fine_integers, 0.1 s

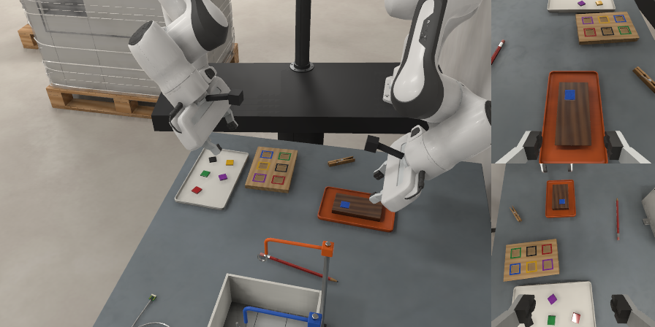R 602 -176 186, 16 57 -81, 96 -26 0, 80. L 645 166 87, -14 -65 -75, -98 21 0, 65. Camera 1472 -15 829, -77 -10 -63, -9 99 -5
60240,-17574,18569,-21277,-16251,-6932,8000,64492,16594,8709,15738,-19539,6012,6546

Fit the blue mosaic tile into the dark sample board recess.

60224,-17542,18552,-21282,-16254,-6934,8000,64252,15609,12008,15707,-19534,5977,8000
